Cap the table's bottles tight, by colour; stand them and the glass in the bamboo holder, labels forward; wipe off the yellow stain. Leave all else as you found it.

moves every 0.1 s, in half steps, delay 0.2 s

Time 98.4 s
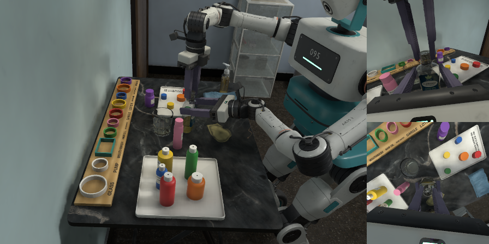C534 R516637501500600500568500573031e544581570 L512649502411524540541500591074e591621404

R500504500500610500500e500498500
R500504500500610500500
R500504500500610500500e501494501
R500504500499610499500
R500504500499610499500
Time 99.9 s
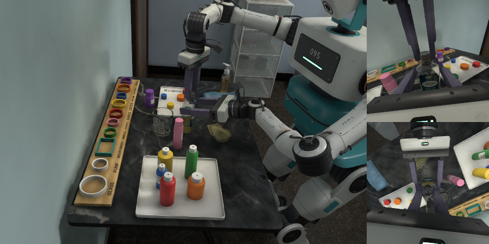C534 R516637501500600500441500419031e544578570 L512649502411524540541500591074e591621404

R500504500500588500500
R500504500500568500500
R500504500499548501500
R500504500499530501500e501494504
R500504500500516500500
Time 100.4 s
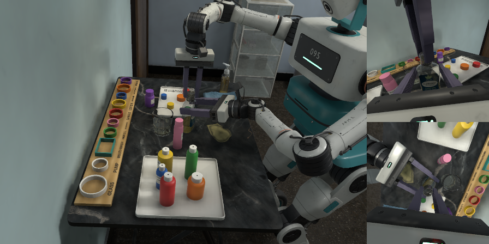C534 R516638501500600500400500496031e545576570 L512649502411524540541500591074e591621404

R500504500500508500500
hold
hold
R500502500
R500500500500500500510
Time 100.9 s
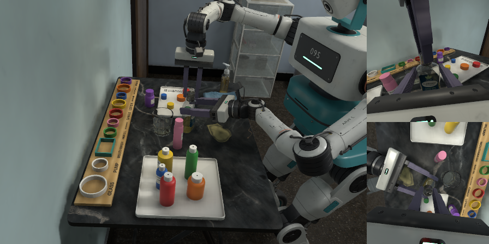C534 R516638501500600500400500507031e545575570 L512649502411524540541500591074e591621404

R500500500500500500508
hold
hold
R500500500500496500500
R500500500500476500500
R500500500500452500500
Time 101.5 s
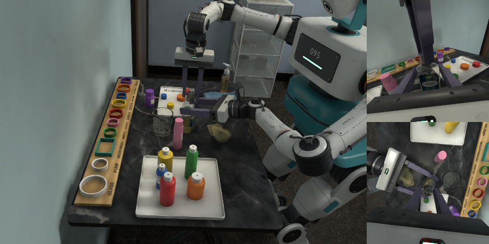C534 R517638501500600500400500507039e545575570 L512649502411524540541500591074e591621404

R500500500500424500500
R500500500500404500500e500502500
R500500500500398500500
R500500500500402500500
R500500500500424500500
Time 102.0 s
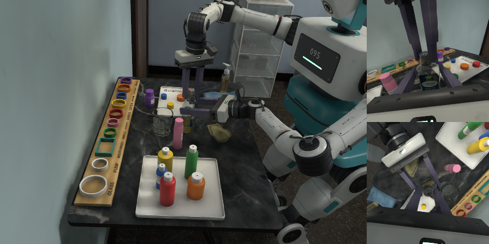C534 R517638501500600500416500445039e545576570 L512649502411524540541500591074e591621404

R499500501500448500500
R500500500500466500500
R500500500500478500480
R500500500500488500500
hold
